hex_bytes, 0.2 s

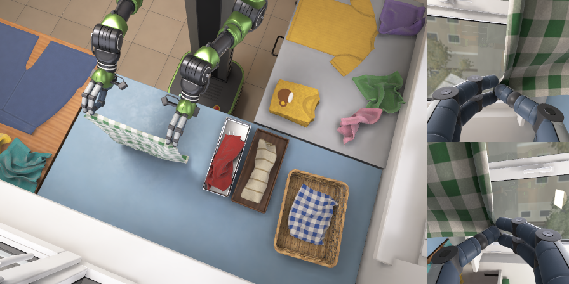R -394 852 308, -35 13 -93, -5 -99 -12, 0, tips 0 -6 142, 12 6 144, -12 6 144. L -121 852 203, -35 13 -93, 5 99 12, 0, tips 0 5 142, 12 -8 144, -12 -7 144. Base. Camera 1268, 1 97 23, 100 -1 0

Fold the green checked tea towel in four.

7FD7758B88127FF7FFFFF8008008008008008008008008008028908BA7D58007F5FFF800800800800800800800800800800800800
